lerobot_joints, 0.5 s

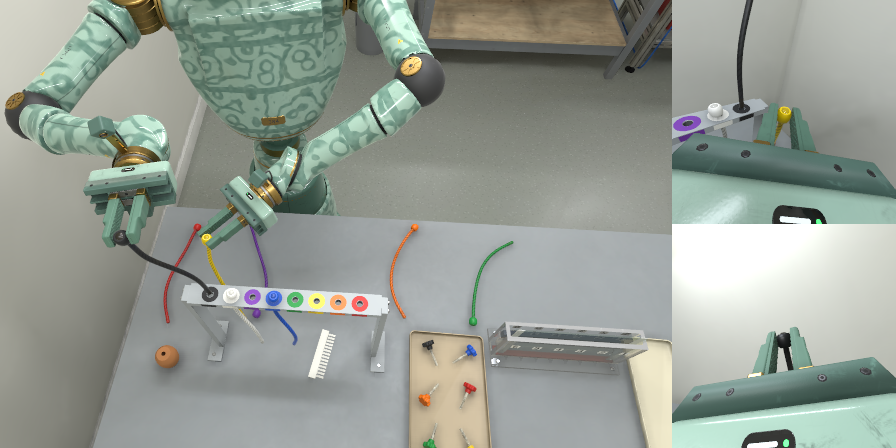R joints 78 42 -69 107 1 -68 -78, 641 -187 605, 96 4 26, 4 -100 0, 18. L joints 95 12 -120 96 -26 -38 -36, 522 -134 370, 55 -83 -14, -83 -55 0, 18. Torso joints 443. Base. Camera 960 49 1109, -51 7 -86, 14 99 0
{"right_j1.pos": 77.6, "right_j2.pos": 42.0, "right_j3.pos": -68.8, "right_j4.pos": 107.2, "right_j5.pos": 1.0, "right_j6.pos": -67.9, "right_j7.pos": -78.1, "right_grip.pos": 17, "left_j1.pos": 95.2, "left_j2.pos": 12.3, "left_j3.pos": -119.8, "left_j4.pos": 95.8, "left_j5.pos": -26.0, "left_j6.pos": -38.1, "left_j7.pos": -36.3, "left_grip.pos": 17, "t1.pos": 443.2, "forward.pos": 0.0, "left.pos": 0.0, "turn_left.pos": 0.0}

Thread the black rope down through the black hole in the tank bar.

{"right_j1.pos": 78.1, "right_j2.pos": 42.6, "right_j3.pos": -70.5, "right_j4.pos": 106.6, "right_j5.pos": -0.2, "right_j6.pos": -67.4, "right_j7.pos": -76.3, "right_grip.pos": 0, "left_j1.pos": 95.2, "left_j2.pos": 12.3, "left_j3.pos": -119.7, "left_j4.pos": 95.9, "left_j5.pos": -26.0, "left_j6.pos": -38.1, "left_j7.pos": -36.3, "left_grip.pos": 0, "t1.pos": 442.6, "forward.pos": 0.0, "left.pos": 0.0, "turn_left.pos": 0.0}
